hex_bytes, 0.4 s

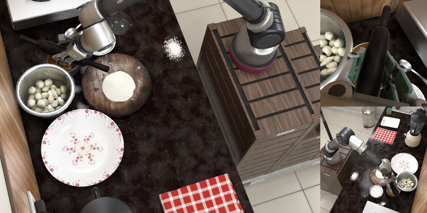R -226 1562 882, -55 81 20, 35 0 94, 45. Camera 1661, 6 91 40, 100 -7 0

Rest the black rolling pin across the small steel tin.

7FC7F88107F080B7F07B7
